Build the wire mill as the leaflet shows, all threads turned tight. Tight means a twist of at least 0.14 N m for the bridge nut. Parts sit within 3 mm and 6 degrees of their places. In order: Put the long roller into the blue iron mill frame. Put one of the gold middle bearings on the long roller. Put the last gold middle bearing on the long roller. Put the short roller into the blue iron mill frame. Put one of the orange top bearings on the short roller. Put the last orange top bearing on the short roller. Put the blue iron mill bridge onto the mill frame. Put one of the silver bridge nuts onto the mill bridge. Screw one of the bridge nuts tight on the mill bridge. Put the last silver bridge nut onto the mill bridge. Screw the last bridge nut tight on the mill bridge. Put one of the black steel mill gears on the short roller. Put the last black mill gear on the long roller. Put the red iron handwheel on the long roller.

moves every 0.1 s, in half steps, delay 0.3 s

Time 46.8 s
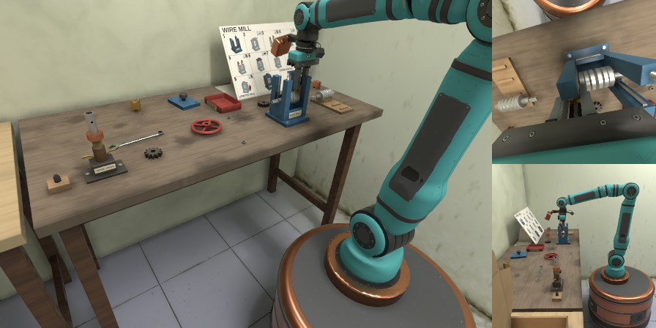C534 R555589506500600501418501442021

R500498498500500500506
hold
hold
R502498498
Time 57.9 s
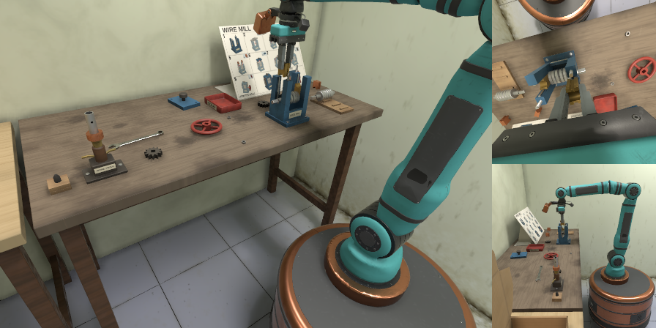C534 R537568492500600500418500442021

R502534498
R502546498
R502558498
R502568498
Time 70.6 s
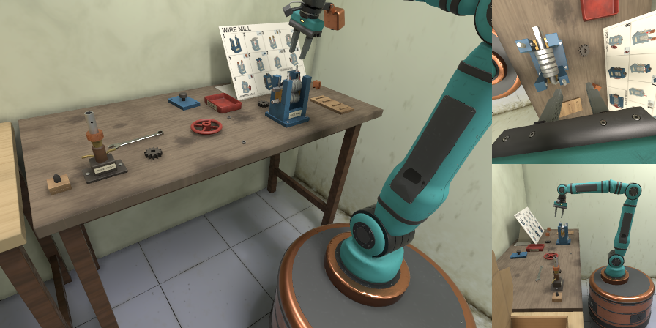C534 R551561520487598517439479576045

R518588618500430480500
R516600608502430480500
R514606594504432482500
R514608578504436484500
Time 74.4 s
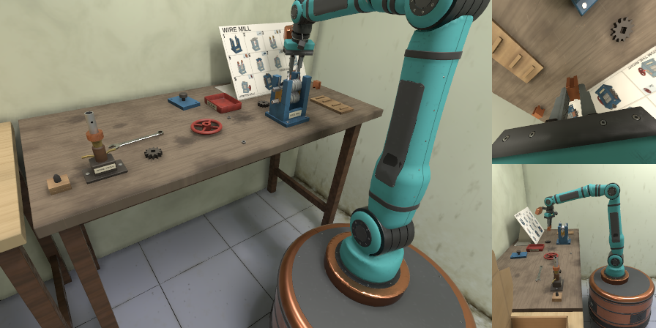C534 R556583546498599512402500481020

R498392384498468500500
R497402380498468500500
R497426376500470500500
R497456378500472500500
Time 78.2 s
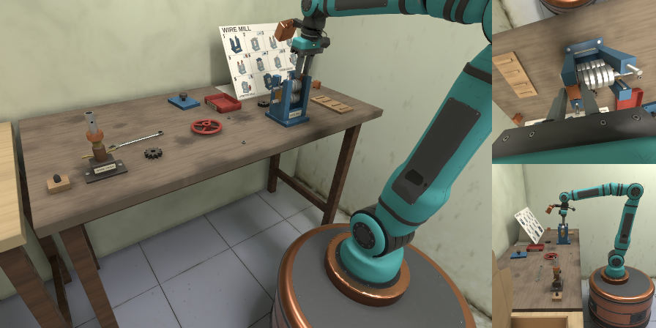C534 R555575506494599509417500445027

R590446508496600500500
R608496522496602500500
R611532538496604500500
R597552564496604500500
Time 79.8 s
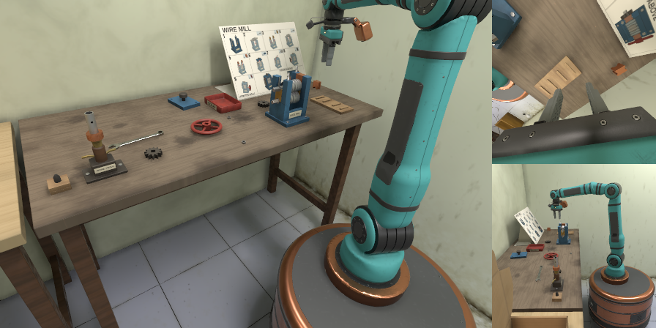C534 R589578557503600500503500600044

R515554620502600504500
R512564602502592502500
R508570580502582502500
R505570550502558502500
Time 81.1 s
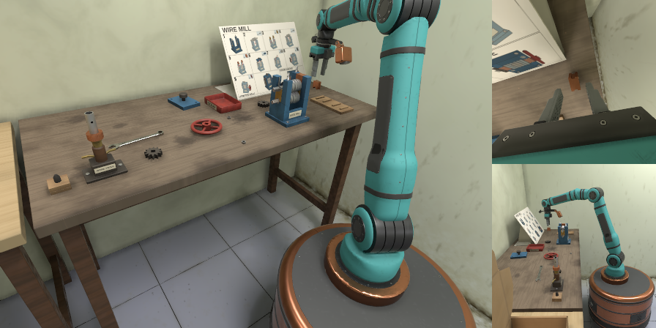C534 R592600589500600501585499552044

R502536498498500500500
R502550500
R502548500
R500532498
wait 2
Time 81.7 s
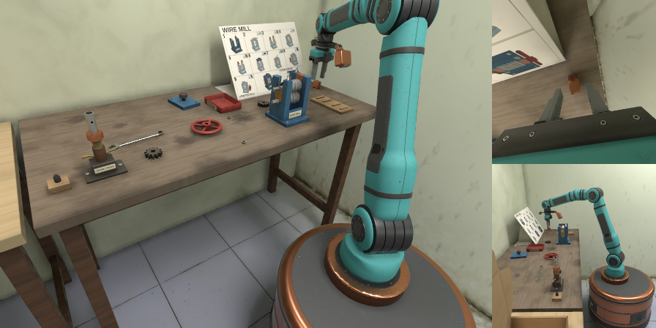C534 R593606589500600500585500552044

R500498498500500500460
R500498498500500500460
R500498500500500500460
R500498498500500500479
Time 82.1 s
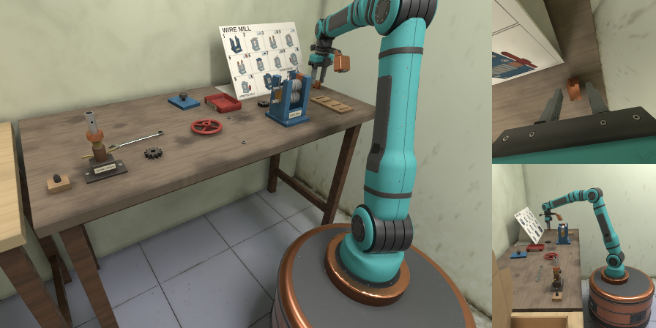C534 R593609589500600500585500552044

hold
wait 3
R496470494500492500500
R492442486500478500500
R479412462500452500500
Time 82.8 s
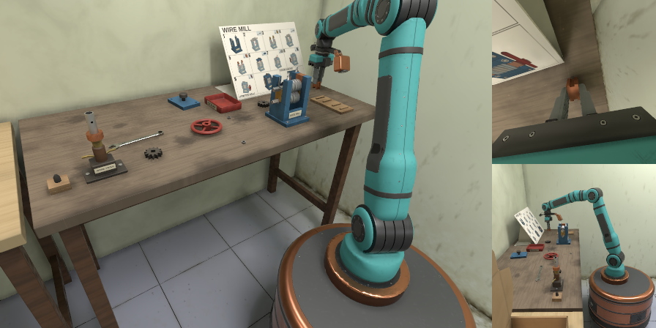C534 R593609589500600500585500552020

R467400439502428500500
R452400415500410500500
R444404403500400500500
R438414395500398500500
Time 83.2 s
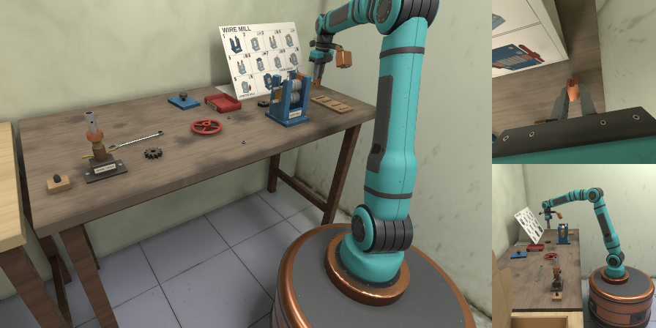C534 R591601586500600499576500565020

R438420391500398500500
R436424387500398502500
R436426385500396500500
R436428385500396500500
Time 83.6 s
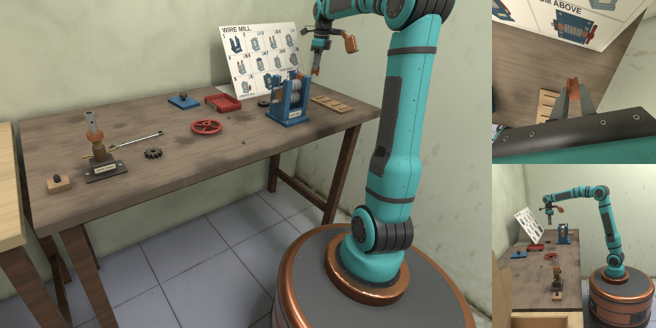C534 R582586571500600500531500595020

R434430385500396500500
R434434383500398502500
R434434383500398502500
R433438381500398500500
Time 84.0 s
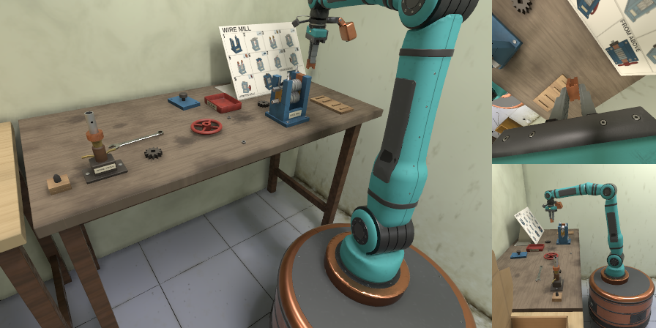C534 R572575552501600500474500596020

R433438381500398500500
R431442381500396500500
R431448379498396500500
R431454377498396502500
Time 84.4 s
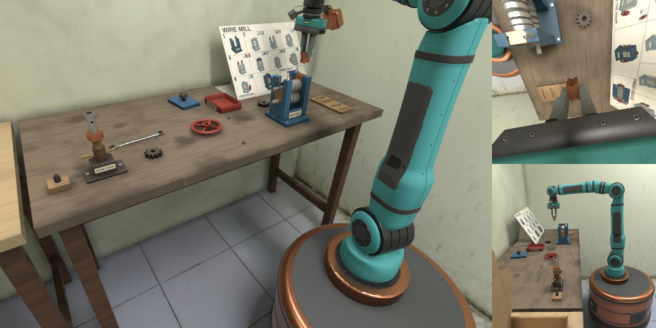C534 R561565534501600500425500566020

R431462375498398502500
R431478375500400502500
R433496381500402502500
R444526399500410500500
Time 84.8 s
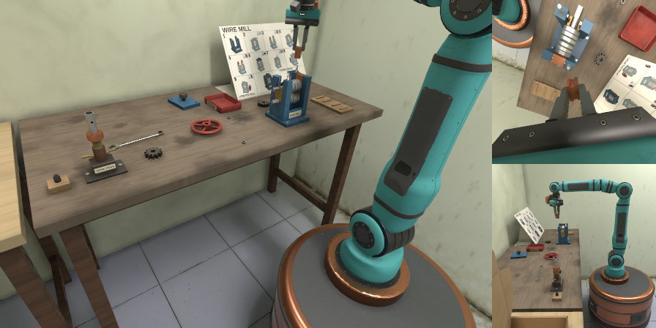C534 R550557514501600500401501514020

R456550425498422500500
R473564455498444500500
R488562478498464502500
R496542492500482502500
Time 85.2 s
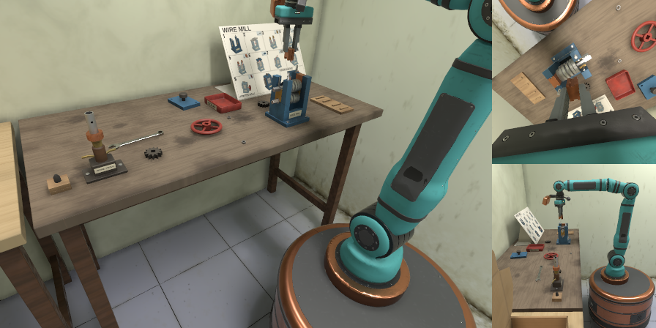C534 R539557496501600501408501461020

hold
hold
hold
R502498498500500500500
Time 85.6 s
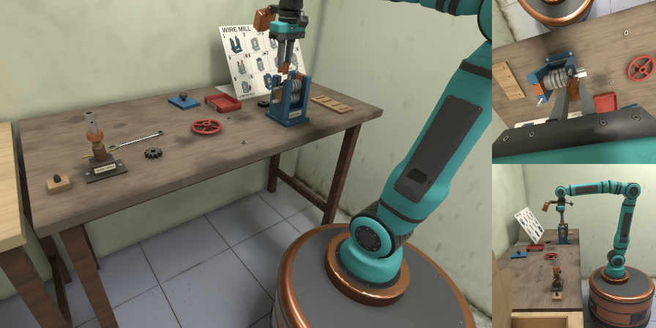C534 R537567492500600500418500442020

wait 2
R502500500
R504506500
R504516500
R504526500
R502532498
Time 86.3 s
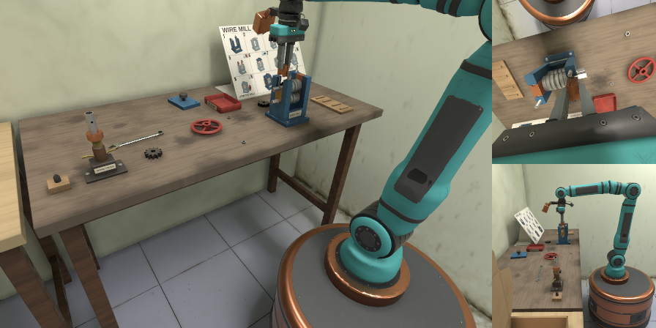C534 R537567492500600500418500442020

R502538498
R502540498
R502538498
R502528498
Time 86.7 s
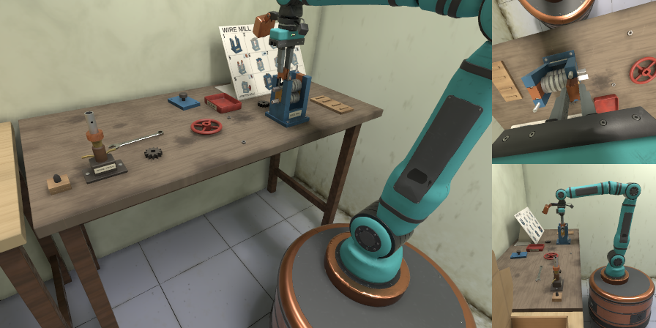C534 R537572493500600500418500442020

hold
hold
hold
R502498498502500500510
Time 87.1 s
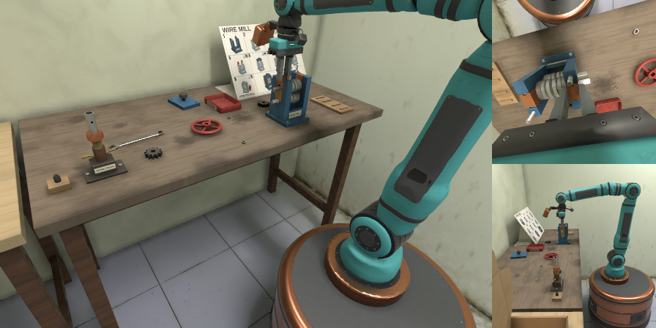C534 R537578493500600500418500442020

R502498498502500500507
hold
R500498498
hold
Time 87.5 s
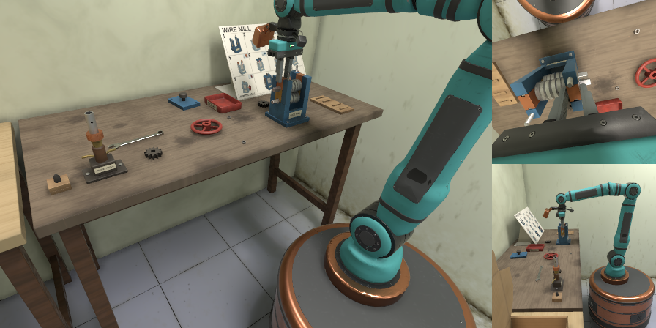C534 R537578493500600501418501442030

hold
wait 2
R498470500500492500500
R492446502500482500500
R464434511500456500500
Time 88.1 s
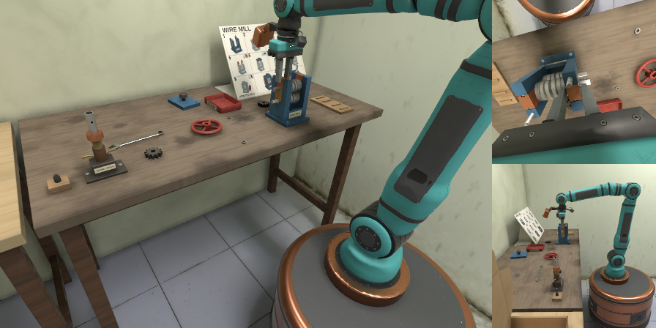C534 R537578492500600501418501442027

R434442521500430500540
R407466530498410500540
R395486536498400500540
R391502536498398502540
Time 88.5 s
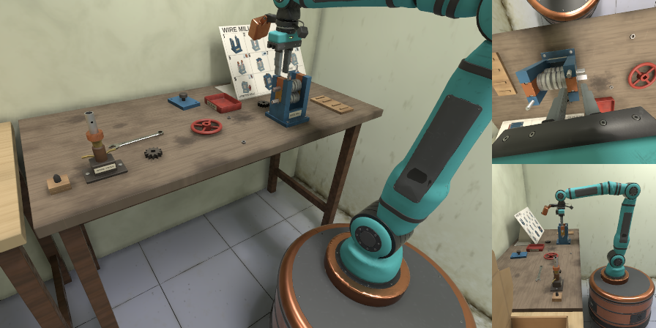C534 R533570494500600501431501428031

R389510536500398502539
R391516536500400502500
R391518536500400502500
R391522536500400500500
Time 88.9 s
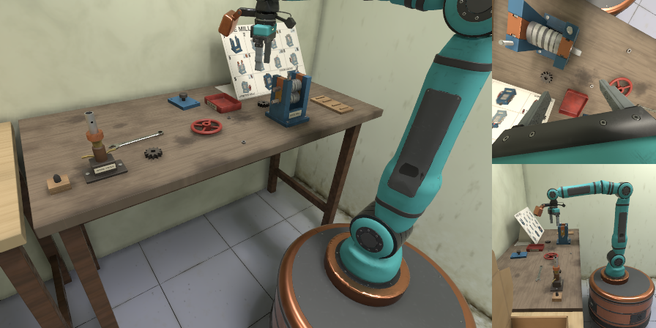C534 R515569500500600500481500402110

R391524536500400500500
R393526536500400500500
R395528536500398502500
R395530536500398502500
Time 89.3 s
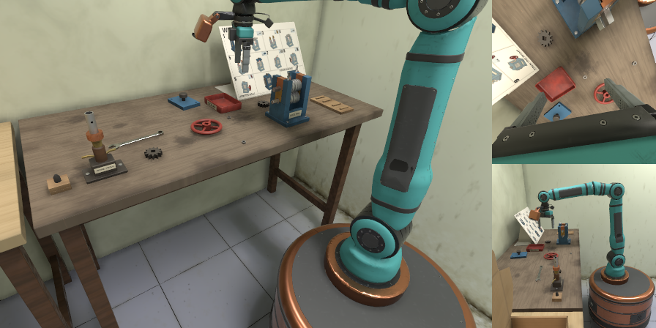C534 R497573506500600500536500407110

R395532534500398502500
R395534534500400500500
R395536536500400500500
R397538536500400500500
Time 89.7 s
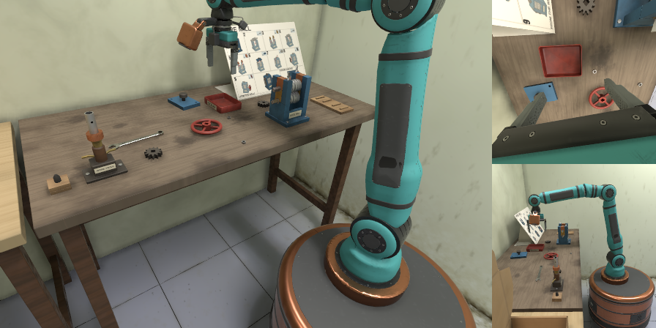C534 R479578512499600500581500442110

R399542534500398500500
R403548534502398500500
R407554532502400502500
R417562528502406502500
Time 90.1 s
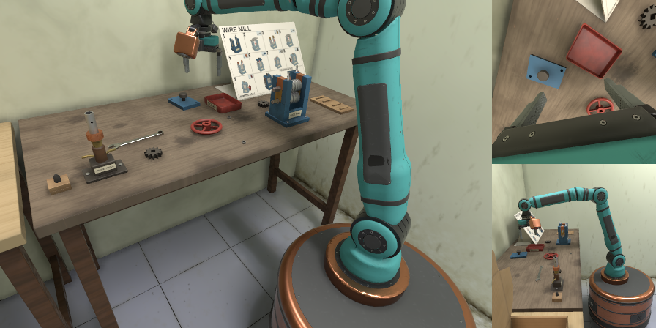C534 R462584518500600499600500494110

R432568521500414500500
R456566513500436500500
R478560506500460500500
R494538502
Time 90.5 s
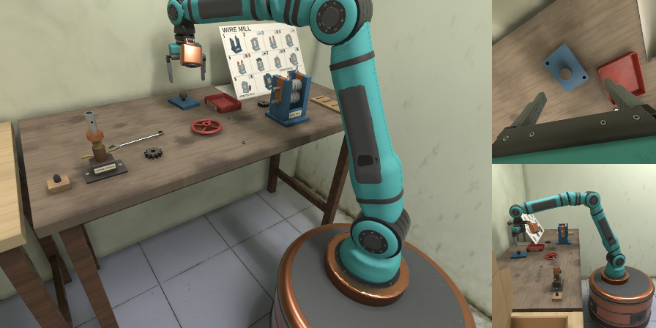C534 R448594523500600500588500547110

hold
hold
R502498498
R502498498
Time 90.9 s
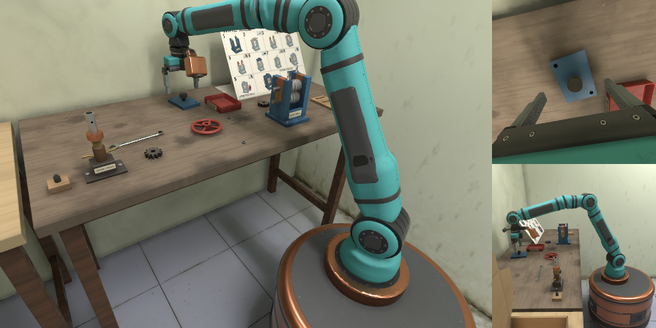C534 R445602524500600499579500561110

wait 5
R502512500
R502528502
R502542502502498500500
R502546502
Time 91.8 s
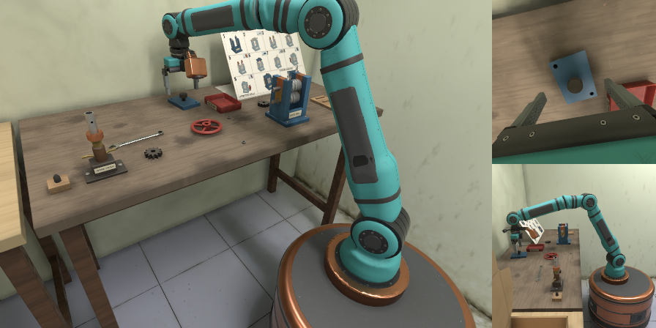C534 R445603524500600499579500561110

R504546502
R504544500
R502532500
hold
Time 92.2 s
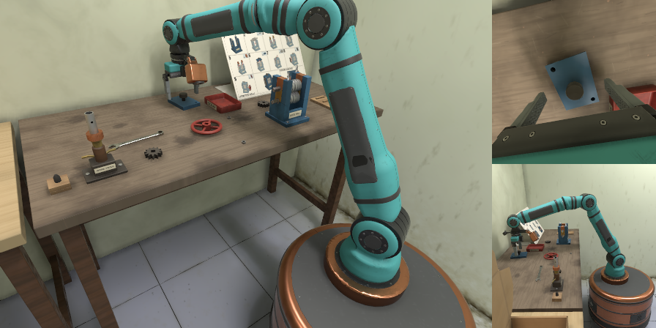C534 R445609524500600500579500562110

hold
R502498498500500500460
R502498498500500500460
R502498500500500500460
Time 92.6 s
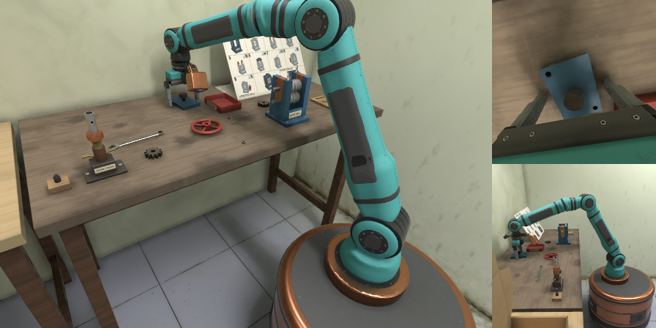C534 R445615525500600500578500562110

R502498500500500500460
R502498500500500500490
R502498500500500500490
R502498498500500500490
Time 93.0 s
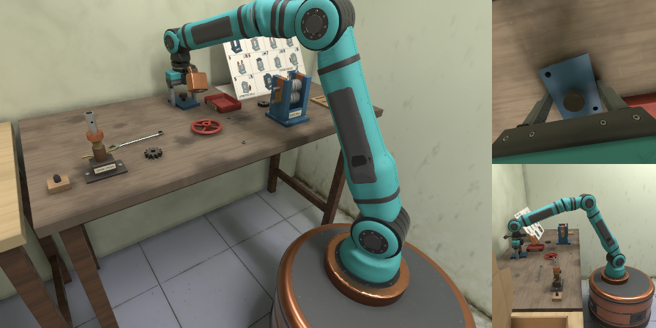C534 R445615524500600500578500562082

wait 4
R508468498500508500500
R516438496500514502500
R546404489500530502500
R576386478502544502500
R607380472502556500500
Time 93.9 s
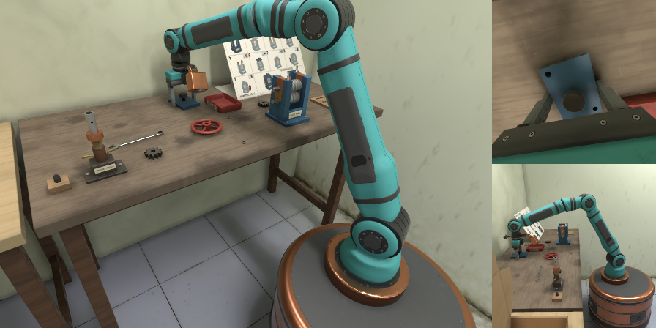C534 R446613525500600500580500560082

R623386465500560500500
R635394463500562500500
R641404461500564500500
R645412463500564500500
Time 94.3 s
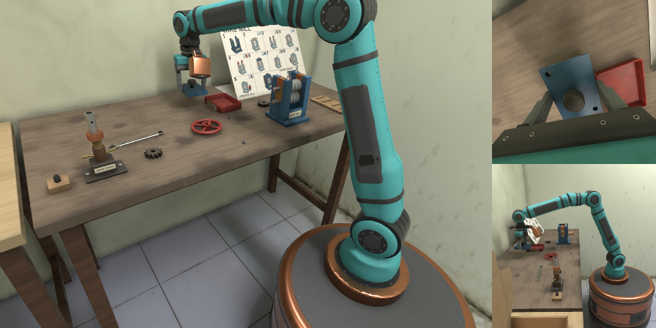C534 R460596521500600501593500536082

R647416461500564500500
R649418461500564500500
R649420459500564500500
R651422459500566500500
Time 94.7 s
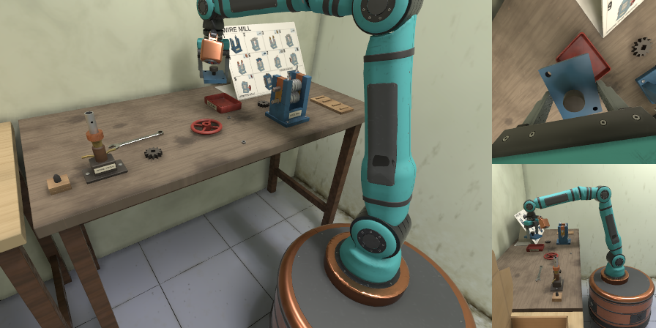C534 R482582515500600500600500501082

R651426459500566500500
R653428461500566500500
R653432461500564500500
R651440461500562500500
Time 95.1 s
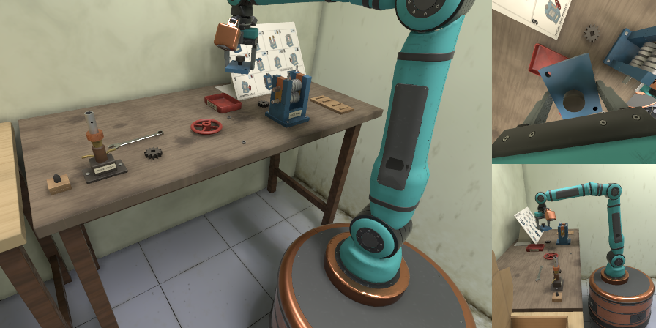C534 R506571509500600500594500465082

R647452461500560500500
R633472463500554500500
R613492470500546500500
R580516478500532500500
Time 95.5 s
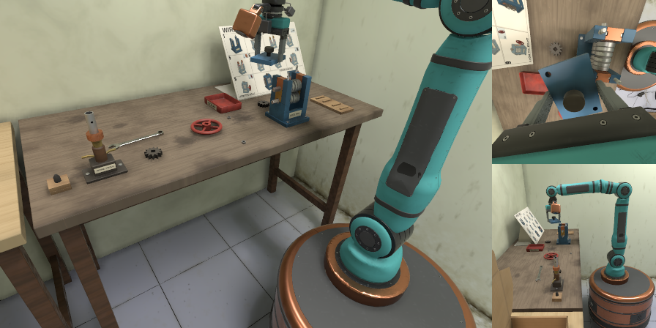C534 R530562503500600500575500434082

R546532489500520500500
R520528496500510500500
hold
hold
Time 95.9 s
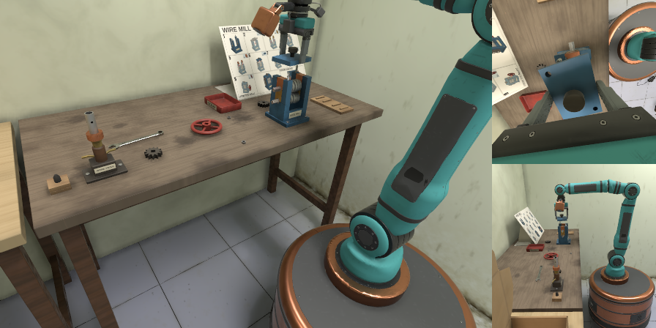C534 R546564499500600500560500420082

hold
hold
hold
hold
R502494498500510498500
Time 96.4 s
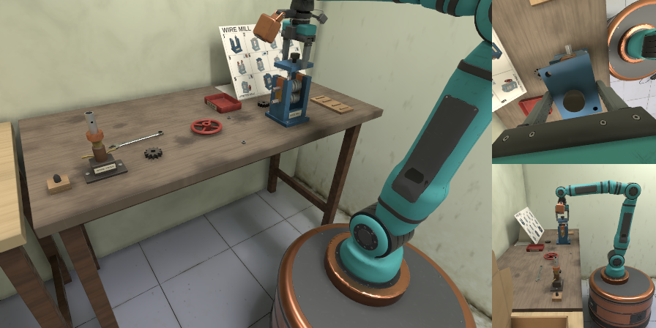C534 R546567499500600500558500419082

R502494498500520498500
R500498498500520498500
R500502498
R502508498
R502512498
R502514498
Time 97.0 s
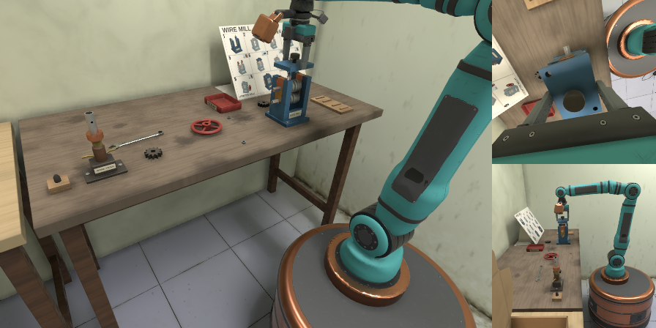C534 R546567499501600500551499414082

R502518498
R502520498
R502522498
R500514498
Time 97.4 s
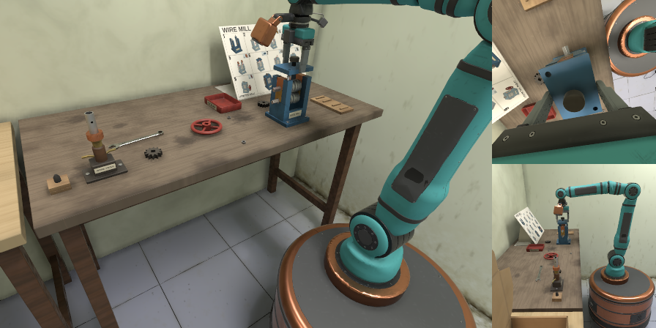C534 R546570499501600500550499413082

hold
hold
hold
R502500498500500500511
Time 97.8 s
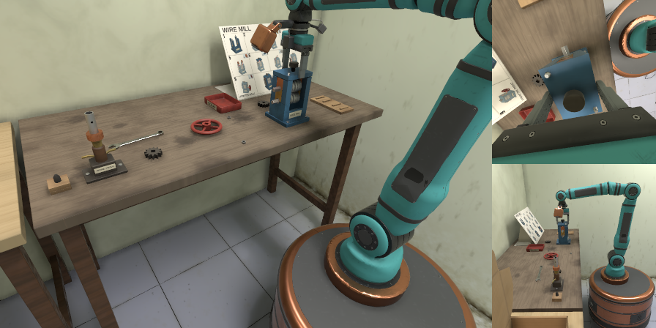C534 R546575499501600500550500413082

hold
hold
hold
hold
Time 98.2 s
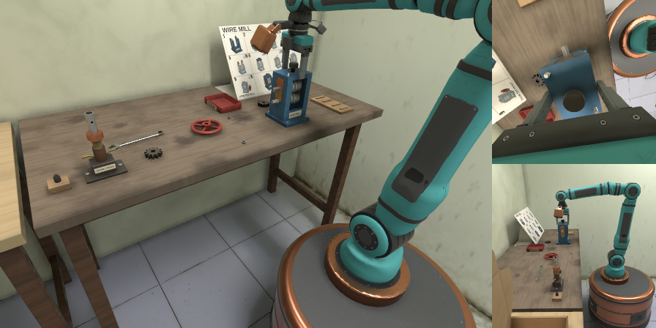C534 R546575499501600500550500413093

hold
R502472498
R498442498500498500500
R482414496500486500500
R456408495502470500500
R418440490500452500500
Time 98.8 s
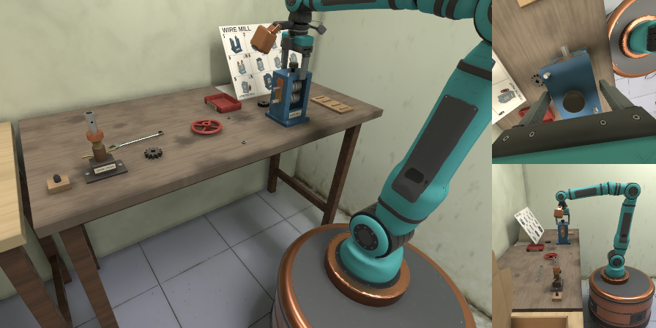C534 R546573499501600500550499413092

R384484486500440500460
R364528485500432500460
R358556483500428502460
R360572483500428502468
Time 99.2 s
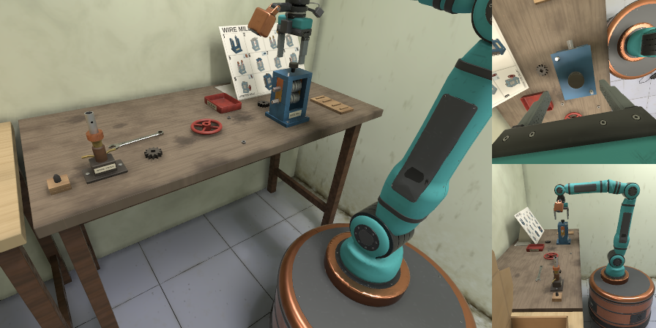C534 R538561498501600500564500423092

R366582483500428502500
R374594485500428502500
R386606486500428502500
R406614488498430502500
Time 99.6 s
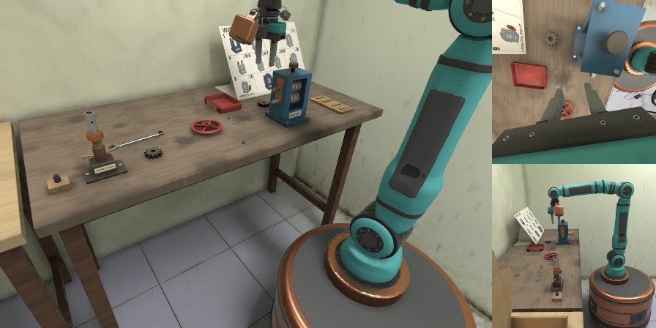C534 R516569496501600501589500454033

R426618490498434500500
R450612493500442500500
R468602495500450502500
R484586496500464502500
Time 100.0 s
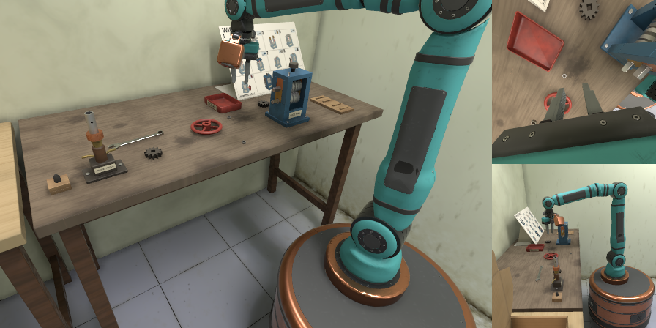C534 R498587494500600501600500492033

R494568496500478502500
R500542498
R502520498
hold
